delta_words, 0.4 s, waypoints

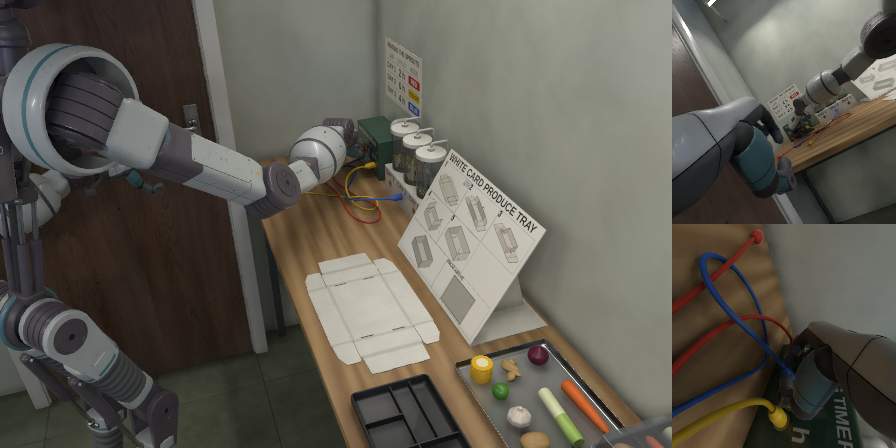R 50 891 1849, 63 74 24, -33 -3 94, 1, tips 24 43 132, 29 76 135, 9 54 81. L -547 801 1592, 67 70 24, -66 71 -25, 16, tips 24 -32 133, 26 -84 135, 8 -54 93. Base. Camera 1730, -3 53 85, 100 6 0

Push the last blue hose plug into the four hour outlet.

R right 5 down 2 away 1 tipaway 0 close 1t503520490i502478487m500502497 L right 0t500500500i500500499m500500500
